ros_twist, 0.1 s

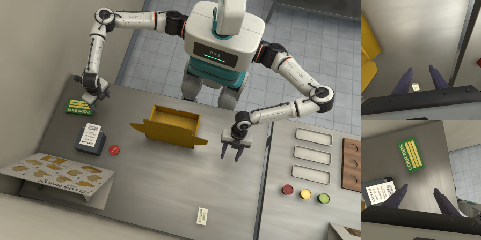R 474 -469 970, -2 -11 -99, -97 24 -1, 89. L 499 227 973, 37 6 -93, -17 98 0, 56. Base. Camera 872 119 2272, -33 -13 -93, -37 93 0

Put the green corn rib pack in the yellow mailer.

right_twist: {linear: {x: 0.059, y: -0.260, z: -0.018}, angular: {x: -0.09, y: 0.05, z: 1.19}}
right_gripper: {position: 0.101}
left_twist: {linear: {x: 0.259, y: -0.024, z: -0.006}, angular: {x: 0.08, y: -0.44, z: 0.04}}
left_gripper: {position: 0.061}
cmd_vel: {linear: {x: 0.000, y: 0.000}, angular: {z: 0.00}}
